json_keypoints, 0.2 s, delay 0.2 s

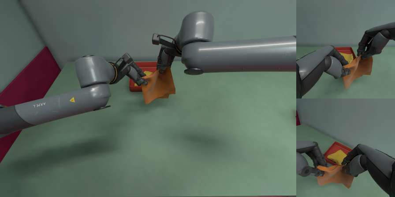R 564 -49 214, 0 25 -97, 100 1 0, 0, tips 15 41 122, 24 55 125, 6 57 125, -13 50 121. L 535 16 186, 10 -67 -74, -99 -15 0, 0, tips 17 -34 124, 24 -51 125, 6 -51 126, -13 -48 121. Base. Head 0 49. Camera 128 0 537, 66 0 -75, 0 -100 0
{"right": {"points": [564.1, -79.5, 330.3, 554.2, -49.6, 214.0, 574.2, -49.4, 214.1], "thumb": [14.6, 41.2, 122.1], "index": [24.2, 54.8, 124.5], "middle": [5.6, 56.6, 124.6], "ring": [-12.9, 50.3, 121.0]}, "left": {"points": [523.6, 95.8, 274.9, 525.0, 14.5, 186.1, 545.1, 17.5, 186.0], "thumb": [16.8, -33.8, 124.5], "index": [23.8, -50.6, 125.0], "middle": [5.6, -50.8, 126.2], "ring": [-12.6, -47.6, 121.1]}, "base": [0.0, 0.0, 0.000], "head": [-0.001, 0.849]}

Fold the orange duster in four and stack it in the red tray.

{"right": {"points": [575.5, -77.3, 337.7, 567.9, -49.8, 220.7, 587.9, -49.7, 221.2], "thumb": [18.7, 56.0, 116.3], "index": [23.3, 44.5, 120.5], "middle": [5.6, 51.5, 122.5], "ring": [-12.9, 50.0, 121.0]}, "left": {"points": [548.4, 100.6, 287.6, 548.7, 20.6, 197.6, 568.6, 22.7, 198.0], "thumb": [18.0, -52.7, 118.4], "index": [22.8, -39.4, 121.1], "middle": [5.6, -43.7, 122.3], "ring": [-13.1, -48.1, 121.0]}, "base": [0.2, 0.0, 0.000]}
